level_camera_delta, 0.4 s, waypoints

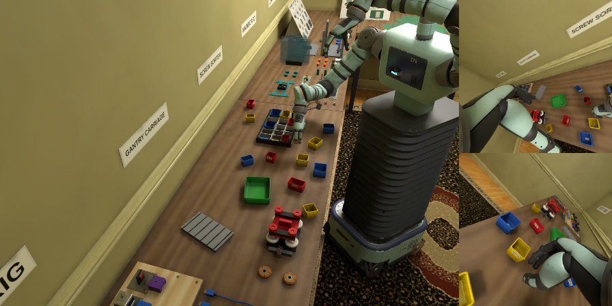R 267 901 1304, 2 100 1, -34 2 -94, 16, tips 13 25 104, 20 54 106, 6 54 105. L 355 471 1223, 1 100 0, 89 0 45, 81, tips 13 10 103, 18 -89 104, 3 -90 105. Base. Camera 985, -3 59 81, 100 4 0

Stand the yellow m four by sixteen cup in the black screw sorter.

R503517415499494502501t500500501i500499500m500500500 L500500499 B500500500
